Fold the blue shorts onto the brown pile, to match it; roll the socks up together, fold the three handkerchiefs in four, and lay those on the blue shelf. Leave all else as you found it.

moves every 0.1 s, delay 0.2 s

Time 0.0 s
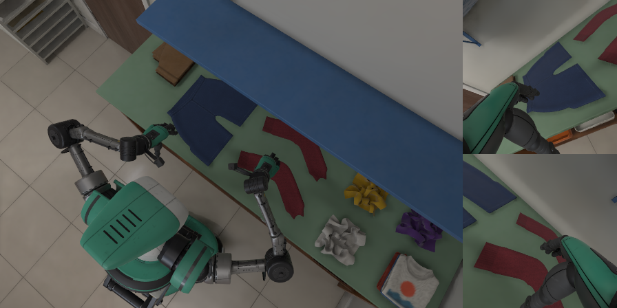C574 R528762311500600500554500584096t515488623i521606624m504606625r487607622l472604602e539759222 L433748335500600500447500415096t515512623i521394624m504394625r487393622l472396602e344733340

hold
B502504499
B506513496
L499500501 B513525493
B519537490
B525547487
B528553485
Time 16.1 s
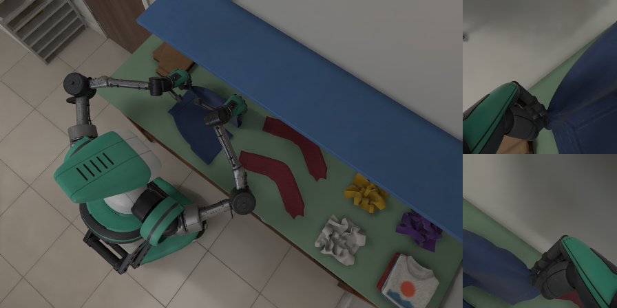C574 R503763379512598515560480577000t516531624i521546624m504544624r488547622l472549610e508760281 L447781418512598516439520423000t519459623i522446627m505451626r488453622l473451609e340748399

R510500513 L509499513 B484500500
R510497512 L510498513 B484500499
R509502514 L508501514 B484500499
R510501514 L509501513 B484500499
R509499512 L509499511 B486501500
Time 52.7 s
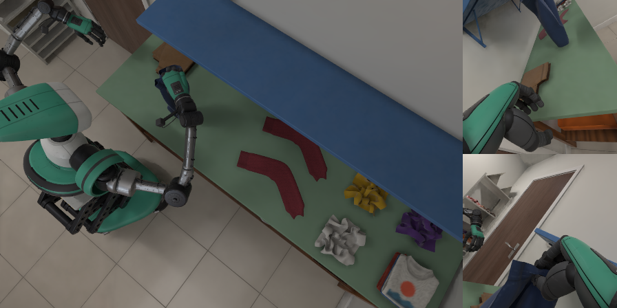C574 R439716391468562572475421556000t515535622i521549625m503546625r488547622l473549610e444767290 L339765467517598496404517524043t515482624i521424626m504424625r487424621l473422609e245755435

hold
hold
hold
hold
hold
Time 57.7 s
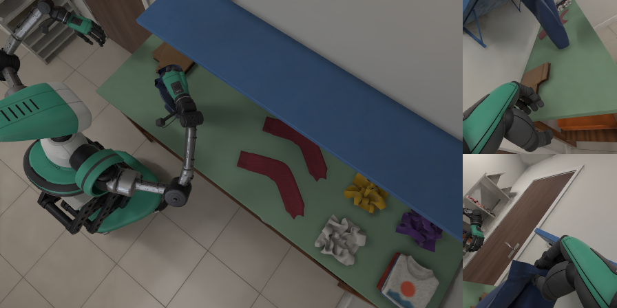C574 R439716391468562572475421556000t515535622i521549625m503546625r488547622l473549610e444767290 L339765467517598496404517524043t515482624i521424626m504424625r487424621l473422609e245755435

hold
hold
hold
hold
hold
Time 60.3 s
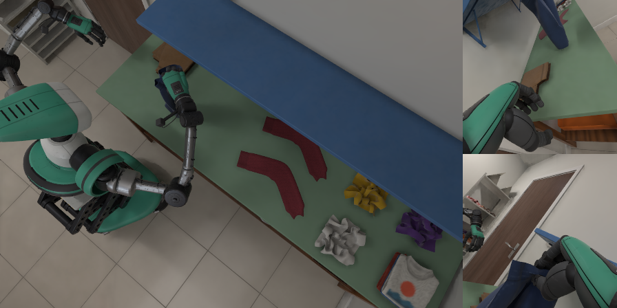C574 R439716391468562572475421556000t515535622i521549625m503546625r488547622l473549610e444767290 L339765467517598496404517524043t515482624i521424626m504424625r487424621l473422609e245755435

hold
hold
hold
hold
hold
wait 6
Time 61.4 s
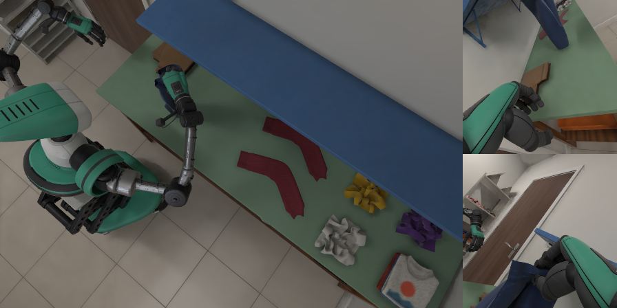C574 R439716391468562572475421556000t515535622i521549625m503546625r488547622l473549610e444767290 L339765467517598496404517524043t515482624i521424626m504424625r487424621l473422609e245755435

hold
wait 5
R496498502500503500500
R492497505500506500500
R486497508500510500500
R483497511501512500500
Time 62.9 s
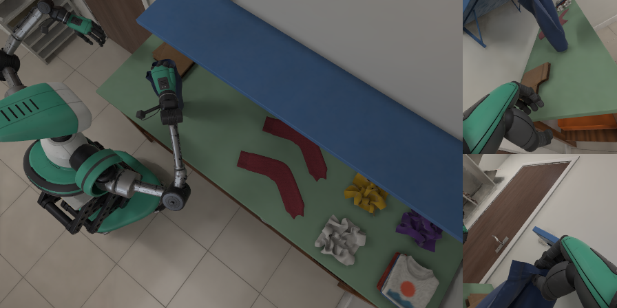C574 R430715398486562577489421561000t515535622i521549625m503547625r488547622l473549610e443762286 L339765467517599496404517524043t515482624i521424626m504424625r487424621l473422609e245755435

R481498514500513500500
R480498514500514500500
R480500515500514500500
R480499516500513500500
R480499517500513500500
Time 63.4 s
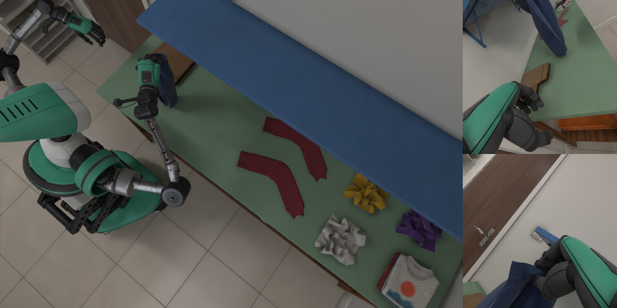C574 R422715405503562578502421562000t514535622i521549625m503547625r488547622l473549610e444758291 L339765467517599496404517524043t515482624i521424626m504424625r487424621l473422609e245755435

R479500518500514500500
R478501519499514500500
R478502520499514500500e494481544
R480503519499514500500
R483503518499514500500
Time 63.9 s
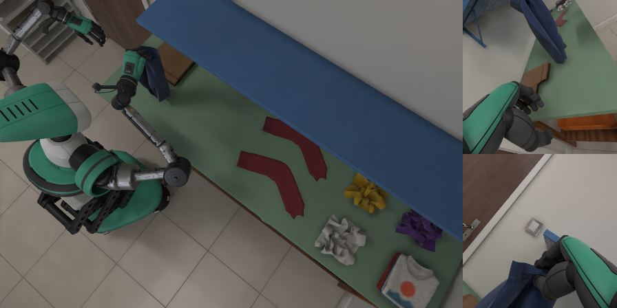C574 R411715415522563574519422560000t514535622i521549625m503547625r488547622l473549610e445751315 L339765467517599496404517524043t515482624i521424626m504424625r487424621l473422609e245755435

R486503516499513500500
R490506514500511499500
R494509513500509499500
R499514515500507500500
R502519517500506500500
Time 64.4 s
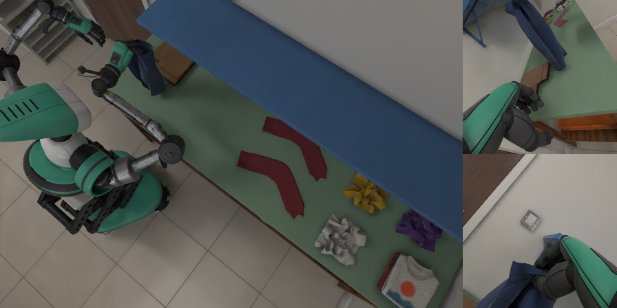C574 R405718424538564567532423555000t514535622i521549625m503547626r488547622l473549610e439745331 L339765467517598496404517524043t515482624i521424626m504424625r487424621l473422609e245755435

R504524518500505500500t506532484
R506526518500505500500e497509510
R508526519500505500500e497508509
R510525519500505500500e497508508
R511522517500503500500e498509506
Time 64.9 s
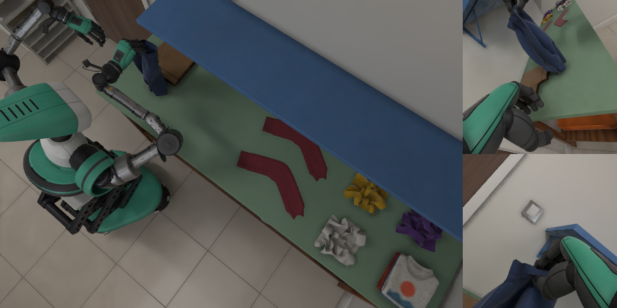C574 R407728432544564563537423552000t514535622i521549625m503547626r488547622l473549610e438748337 L339765467517599496404517524043t515482624i521424626m504424625r487424621l473422609e245755435

R512519516500502500500e500509503
R513518516
R513516517
R513516518
R514515519
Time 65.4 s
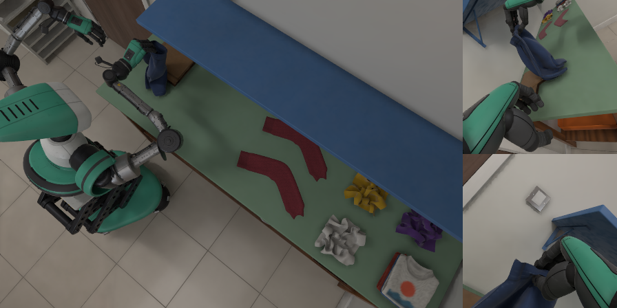C574 R414740442548564560540423550000t514535622i521549625m503547626r488547622l473549610e437754340 L339765467517598496404517524043t515482624i521424626m504424625r487424621l473422609e245755435

R515516519
R515514519e499505503
R514512518
R512509516
R509507512
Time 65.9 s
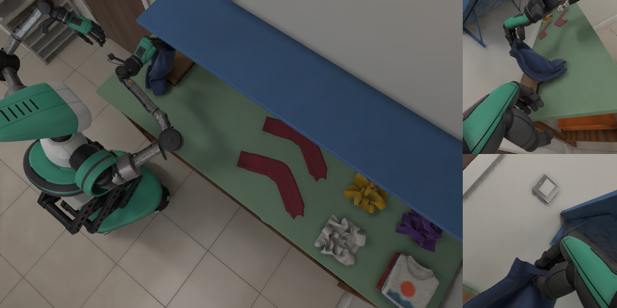C574 R421748451547564560540423550000t514535622i521549625m503547626r488547622l473549610e437757341 L339765467517598496404517524043t515482624i521424626m504424625r487424621l473422609e245755435

R507505508
R503502504
hold
hold
hold
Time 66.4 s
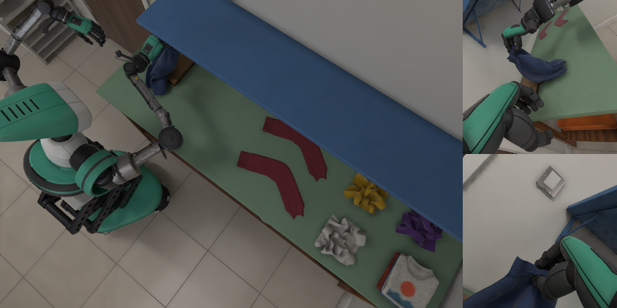C574 R425751457547564560540423550000t514535622i521549625m503547626r488547622l473549610e436759343 L339765467517598496404517524043t515482624i521424626m504424625r487424621l473422609e245755435

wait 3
R497495495
R493490490499500501500
R489484484498500501500
R486480480498500502500e502486495
R485477478498500502500
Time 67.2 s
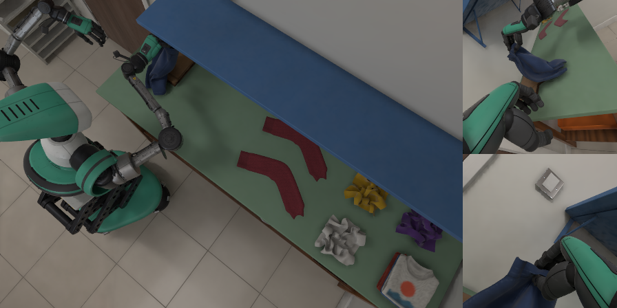C574 R423749454547565560540424551000t514535622i521549625m503547626r488547622l473549610e436758342 L339765467517598496404517524043t515482624i521424626m504424625r487424621l473422609e245755435

R485477478497500502500
R485477479497500502500
R485477479497500502500
R486477479497500502500
R486476479497500502500e498482497
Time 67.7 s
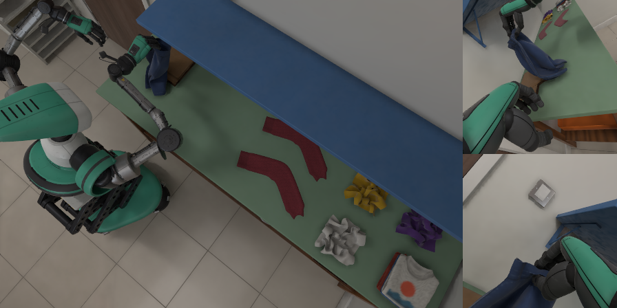C574 R415738443544569557542427554000t514535622i521549625m503547626r488547622l473549610e437752340 L339765467517598496404517524043t515482624i521424626m504424625r487424621l473422609e245755435

R487475478496500502500e497482498
R488474477496500503500e497483498
R490475477496500503500
R493475477496501503500
R494474477496501503500
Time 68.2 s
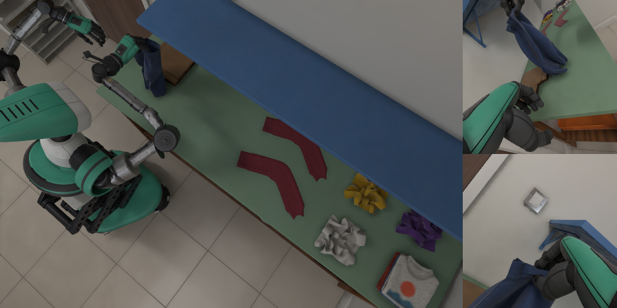C574 R408726432541574553545433558000t514535622i521549625m503547626r488547622l473549610e435744339 L339765467517598496404517524043t515482624i521424626m504424625r487424621l473422609e245755435

R496475477495500504500
R500478478495500503500
R503482481496500503500
R505486485497500502500
R504490489498500502500
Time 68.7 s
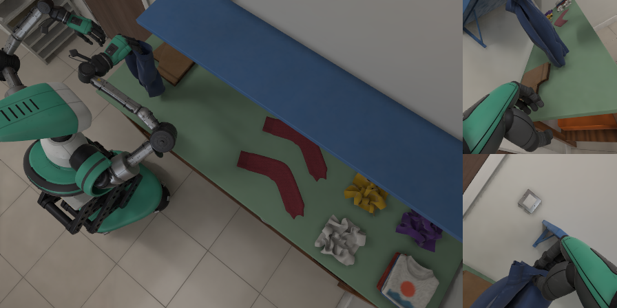C574 R406714419537580547549440564000t514535622i521549625m503547626r488547622l473549610e434737337 L339765467517598496404517524043t515482624i521424626m504424625r487424621l473422609e245755435

R502494494
hold
hold
hold
hold
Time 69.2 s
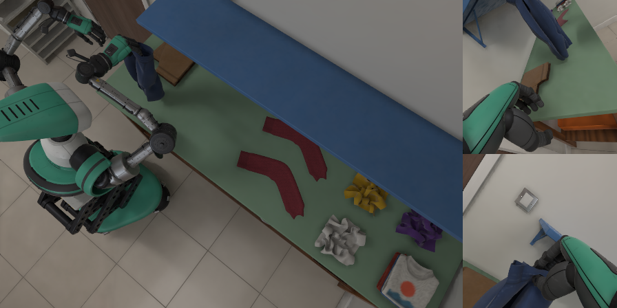C574 R407711416535582546550442565000t514535622i521549625m503547626r488547622l473549610e434736336 L339765467517598496404517524043t515482624i521424626m504424625r487424621l473422609e245755435

B500497500
B499489500
B497476500
B495463500
B493452500
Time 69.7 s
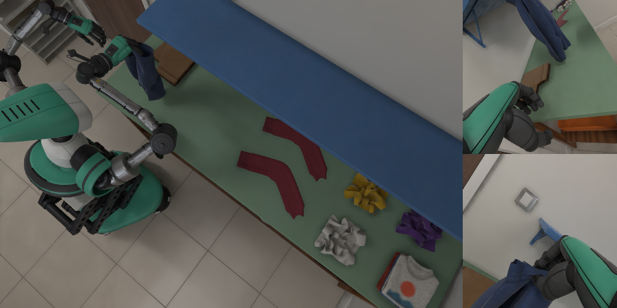C574 R409712415535582546550442565000t514535622i521549625m503547626r488547622l473549610e435736335 L340766466517598495404518524043t515482624i521424626m504424625r487424621l473422609e247755434

B492445501
B492439501
B492436501
B492436501
B492440500
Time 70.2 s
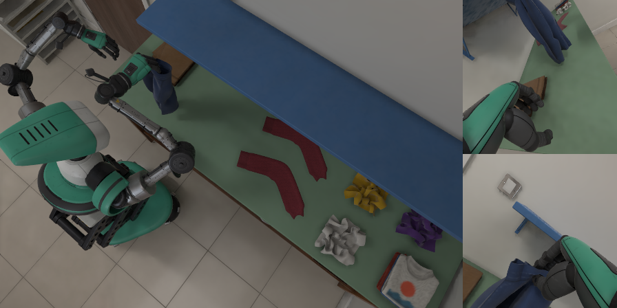C574 R430711393535582546550442565000t514535622i521549625m503547626r488547622l473549610e457736313 L362765444517598496404517524043t515482624i521424626m504424625r487424621l473422609e268755411

B493446500
B494454500
B495465501
B497478500
hold
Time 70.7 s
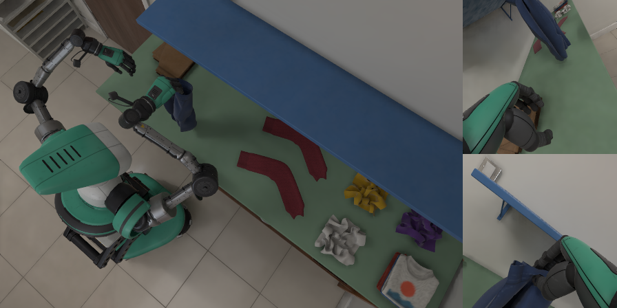C574 R449712374535582546550442565000t514535622i521549625m503547626r488547622l473549610e476736294 L380765424516599496404517524043t515482624i521424626m504424625r487424621l473422609e286755393

hold
hold
hold
L501498498
hold
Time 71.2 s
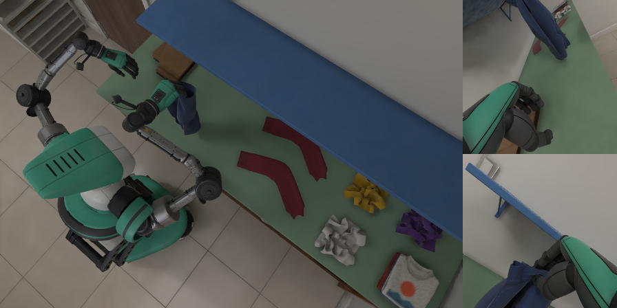C574 R450712373535582546550442565000t514535622i521549625m503547626r488547622l473549610e477736293 L381766424517598496404517523043t515482624i521424626m504424625r487424621l473422609e288755391

hold
hold
hold
hold
hold
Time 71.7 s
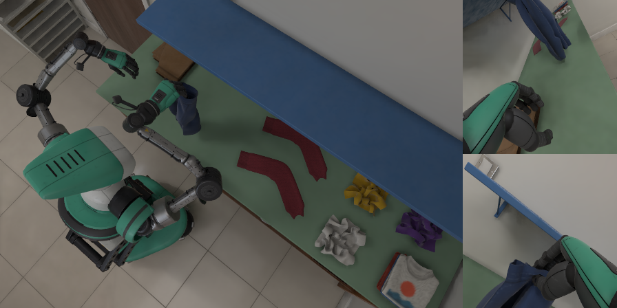C574 R450712373535582546550442565000t514535622i521549625m503547626r488547622l473549610e477736292 L381765423517598496404517524043t515482624i521424626m504424625r487424621l473422609e288755391

hold
hold
hold
hold
hold
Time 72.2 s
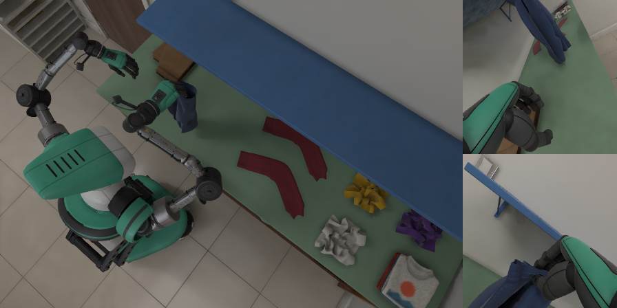C574 R450711373535582546550442565000t514535622i521549625m503547626r488547622l473549610e477736293 L382765423517598496404517524043t515482624i521424626m504424625r487424621l473422609e288755391

hold
hold
hold
hold
hold
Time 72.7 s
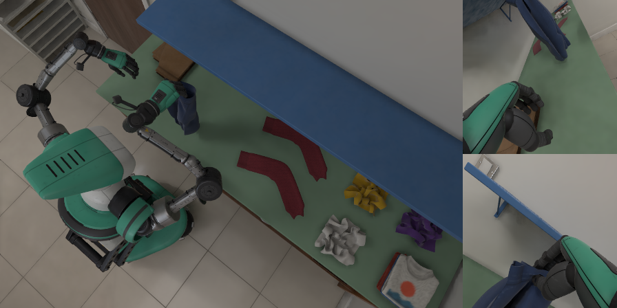C574 R450711373535582546550442565000t514535622i521549625m503547626r488547622l473549610e477736293 L382765423517598496404517524043t515482624i521424626m504424625r487424621l473422609e288755391

hold
hold
hold
hold
hold
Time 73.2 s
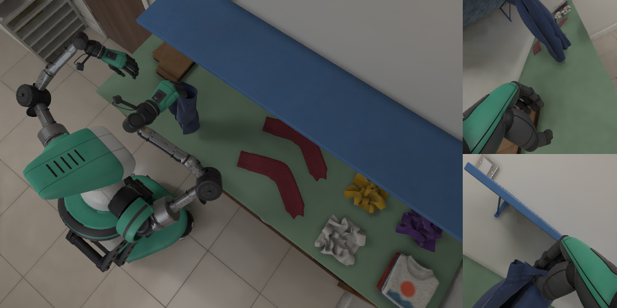C574 R450711373535582546550442565000t514535622i521549625m503547626r488547622l473549610e477736293 L382765423517598496404517524043t515482624i521424626m504424625r487424621l473422609e288755391

hold
hold
hold
hold
hold
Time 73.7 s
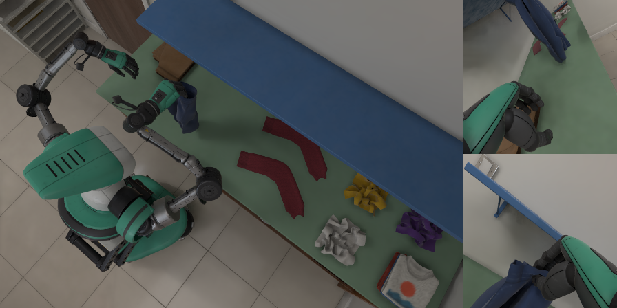C574 R450711373535582546550442565000t514535622i521549625m503547626r488547622l473549610e477736293 L382765423517598496404517524043t515482624i521424626m504424625r487424621l473422609e288755391

hold
hold
hold
hold
hold
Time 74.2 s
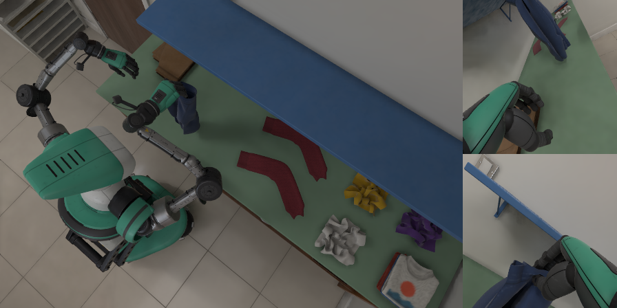C574 R450711373535582546550442565000t514535622i521549625m503547626r488547622l473549610e477736293 L382765423517598496404517524043t515482624i521424626m504424625r487424621l473422609e288755391

hold
hold
hold
hold
hold
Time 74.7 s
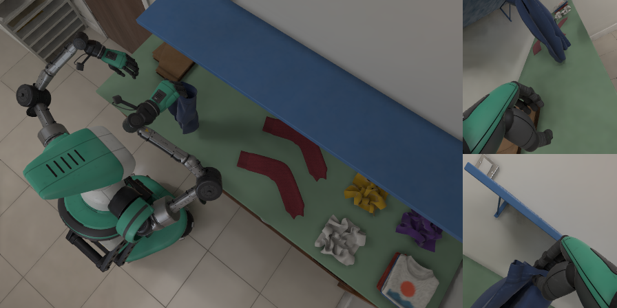C574 R450711373535582546550442565000t514535622i521549625m503547626r488547622l473549610e477736293 L382765423517598496404517524043t515482624i521424626m504424625r487424621l473422609e288755391

hold
hold
hold
hold
hold
hold
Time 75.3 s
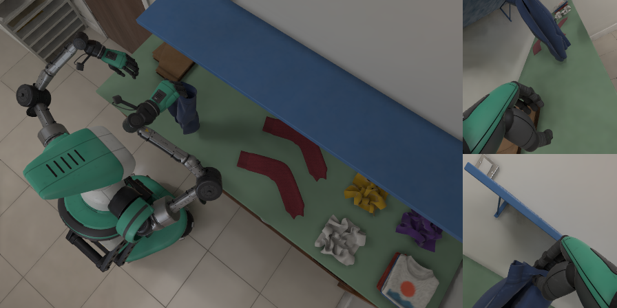C574 R450711373535582546550442565000t514535622i521549625m503547626r488547622l473549610e477736293 L382765423517598496404517524043t515482624i521424626m504424625r487424621l473422609e288755391

hold
hold
hold
R499499496500497500500
R498499492500494500500
R498499488499491500500
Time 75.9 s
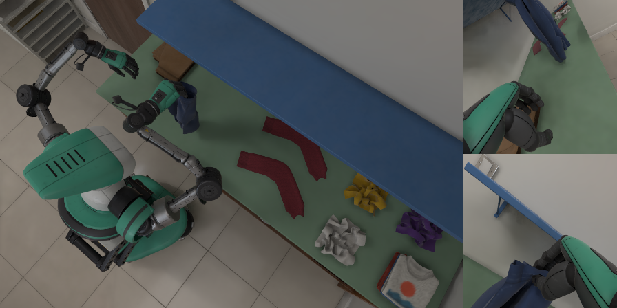C574 R450711372534582546549442565000t514535622i521549625m503547626r488547622l473549610e478736292 L381765423517598496404517524043t515482624i521424626m504424625r487424621l473422609e288755391

R499499486499489501500
R499499487499487501500
R500500489499487501500
R500500490499486500500
R501500492499486500500
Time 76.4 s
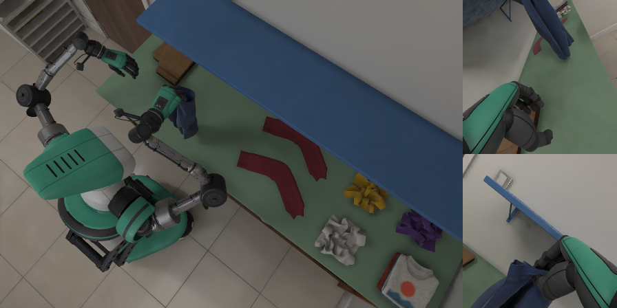C574 R449711367524582551535443574000t514535622i521549625m503547626r488547622l473549610e482741286 L382765423517598496404517524043t515482624i521424626m504424625r487424621l473422609e288755391

R502499493499487500500
R502499494499487501500
R502500496499487501500
R502500497499487501500
R502500498499486500500
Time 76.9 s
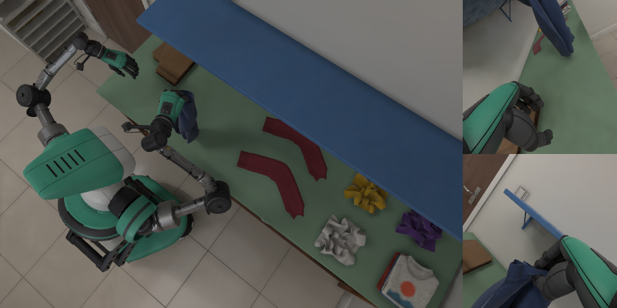C574 R449712364513583554518444581000t514535622i521549625m503547625r488547622l473549610e485746282 L382765423517598496404517524043t515482624i521424626m504424625r487424621l473422609e288755391

R502500499500487500500
R502502500500490500500
R503506502499494501500
R505513506e503510494
R507521510500499500500
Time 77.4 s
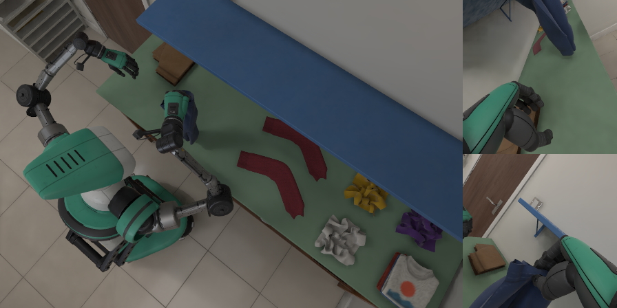C574 R450713363501584555501445584000t514535622i521549625m503547625r488547622l473549610e486752280 L382765423517598496404517524043t515482624i521424626m504424625r487424621l473422609e288755391

R509525512
R510525513
R509523512500501500500
R509520512501503500500
R509519512501505500500
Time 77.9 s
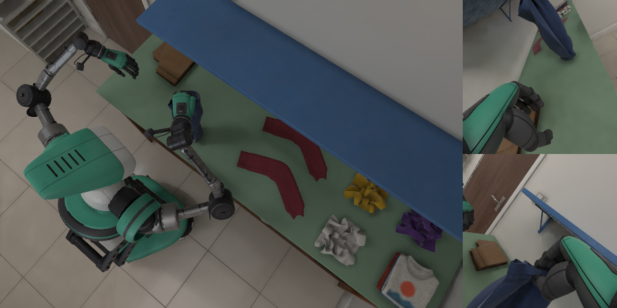C574 R455725370500584555500445584000t514535622i521549625m503547625r488547622l473549610e488761276 L382765423517598496404517524043t515482624i521424626m504424625r487424621l473422609e288756391

R508519513501505500500
R508518514501505500500
R509518514501505500500
R510518514501505500500
R509518514501504499500
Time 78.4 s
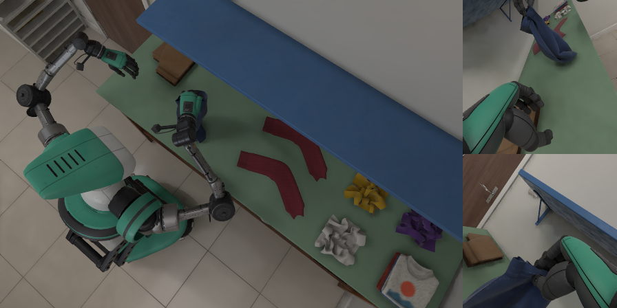C574 R459734376504583556507444583000t514535622i521549625m503547625r488547622l473549610e488765276 L382765423517598496404517524043t515482624i521424626m504424625r487424621l473422609e288756391

R509517514501504499500
R509517514501505500500
R510518514501506500500
R510518514501506499500
R509517514501506499500e498506502
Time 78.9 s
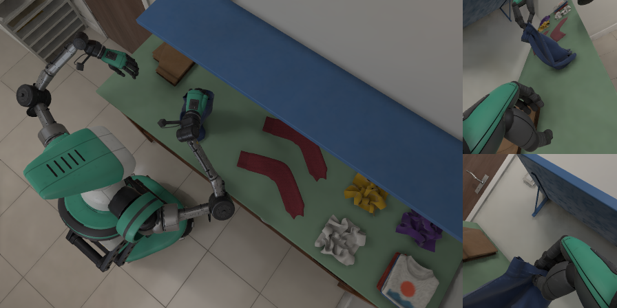C574 R465743383509582556514443581000t514535622i521549625m503547625r488547622l473549610e487770277 L382765423517598496404517524043t515482624i521424626m504424625r487424621l473422609e288756391

R509517514502507500500e498506503
R509517514502507500500
R510518515501507499500
R510517515501507499500
R510517514501506499500
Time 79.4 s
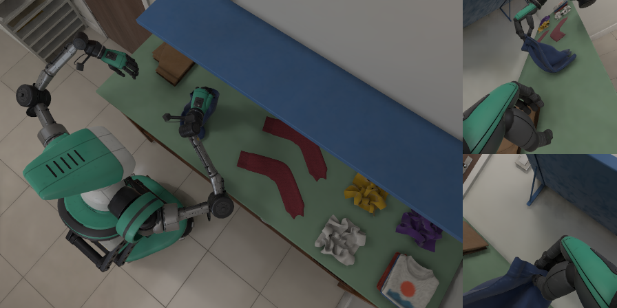C574 R470752391516581557523441578000t514535622i521549625m503547625r488547622l473549610e486774278 L381765423517599496404517524043t515482624i521424626m504424625r487424621l473422609e288755391

R510516514502506500500
R510516514502507500500
R508516514501506499500
R508513512501505499500
R506509509501504500500
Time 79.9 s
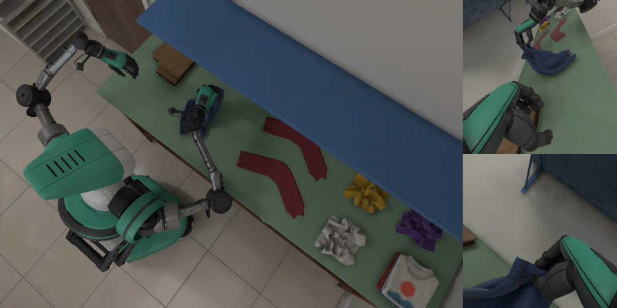C574 R476761399523580556531439573000t514535622i521549625m503547625r488547622l473549610e484779283 L382765423517598496404517524043t515482624i521424626m504424625r487424621l473422609e288755391

R504506506501503500500
hold
hold
R500499499
hold
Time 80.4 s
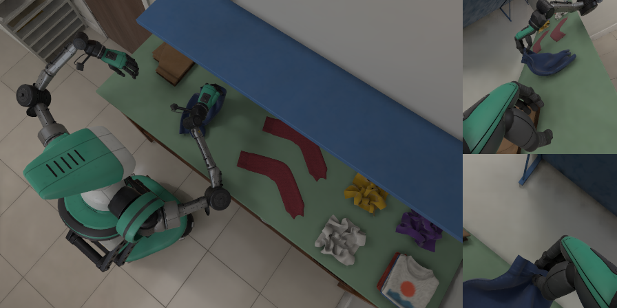C574 R479765402527579555534438571000t514535622i521549625m503547625r488547622l473549610e482781286 L382765423517598496404517524043t515482624i521424626m504424625r487424621l473422609e288755391

hold
hold
hold
R500499499
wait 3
R503503503499501500500
R505506507499503500500
R508511511499504501500
R510514513499504501500e496500509
R511515515498504501500
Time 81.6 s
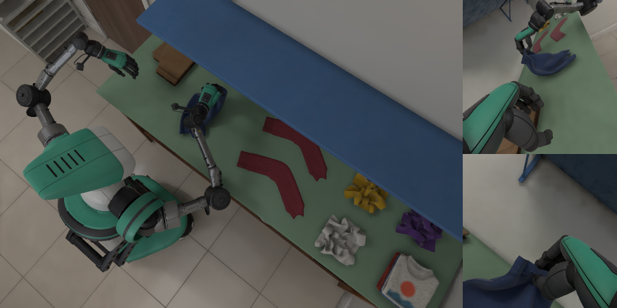C574 R480766403528579554535439571000t514535622i521549625m503547625r488547622l473549610e482781286 L382765423517598496404517524043t515482624i521424626m504424625r487424621l473422609e288755391

R511515515498505501500
R511516515498505501500
R512516516498505501500
R512515516498504501500
R511515515498504501500
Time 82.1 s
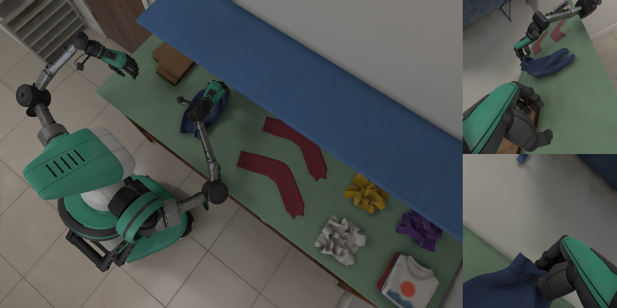C574 R486775411530582549543443570000t514535622i521549625m503547625r488547622l473549610e478782294 L382765423517599496404517524043t515482624i521424626m504424625r487424621l473422609e288755391

R511515515498504501500
R511515515498504501500
R512515515498503501500
R512515515498503501500
R511514514498503501500
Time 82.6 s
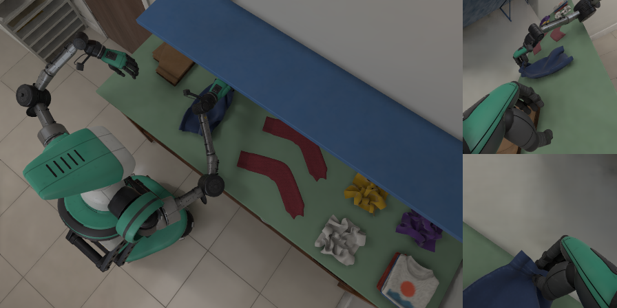C574 R492783419531584544549446569000t514535622i521549625m503547625r488547622l473549610e475783300 L382765423517599496404517524043t515482624i521424626m504424625r487424621l473422609e288755391

R508512512499503501500
R507508509
R505505506500501500500
R502503503
hold
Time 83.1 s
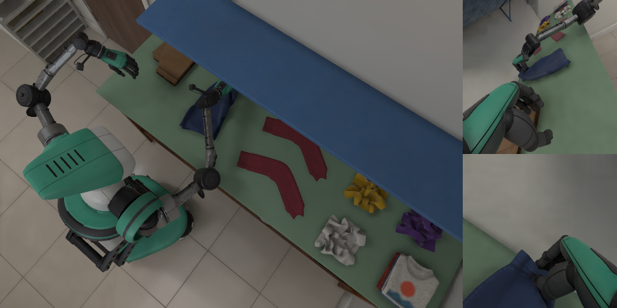C574 R497790425531586540553450568000t514535622i521549625m503547625r488547622l473549610e470782306 L381765423517598496404517524043t515482624i521424626m504424625r487424621l473422609e288755391

R500500500
hold
R500498499
R499493498501499500500e505496497
R499488496502497499500
R498481492503495498500
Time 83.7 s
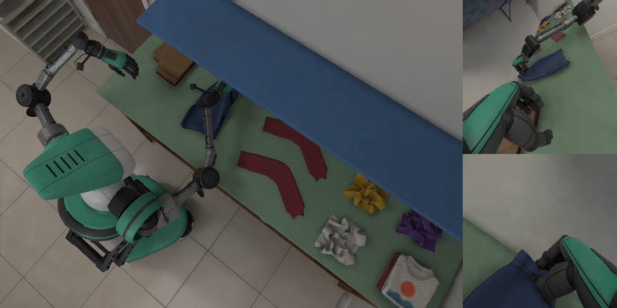C574 R498791426531586540553450568000t514535622i521549625m503547625r488547622l473549610e470782307 L382765423517598496404517524043t515482624i521424626m504424625r487424621l473422609e288755391

R497476489504493498500
R495475487505492498500
R495477485505492497500
R494479484504493497500
R494480483504495498500
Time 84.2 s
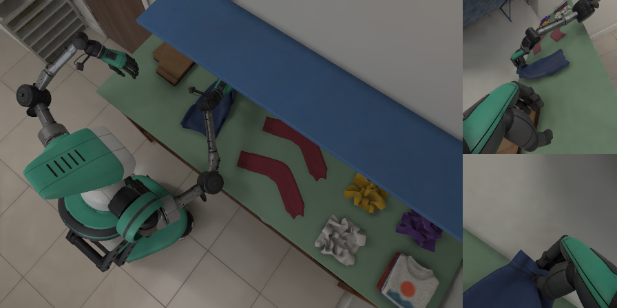C574 R496781422530583547545444570000t514535622i521549625m503547625r488547622l473549610e475781300 L381765423517598496404517524043t515482624i521424626m504424625r487424621l473422609e288756391

R493481481504495499500
R492483479504495498500
R492486480504496498500e510498479
R493488482503496499500e508498481
R495491485502497499500e506499485
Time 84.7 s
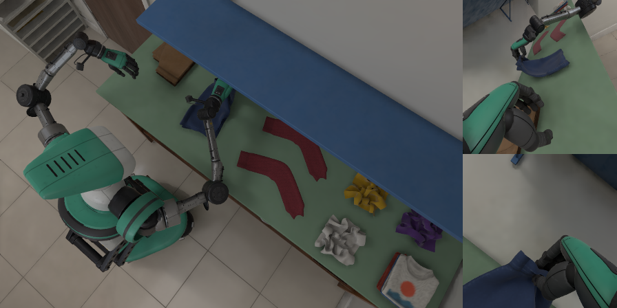C574 R492771413528577557535437569000t514535622i521549625m503547625r488547622l473549610e480782290 L382765423517598496404517524043t515482624i521424626m504424625r487424621l473422609e288756391

R496494489502498499500
R497498494
hold
hold
hold
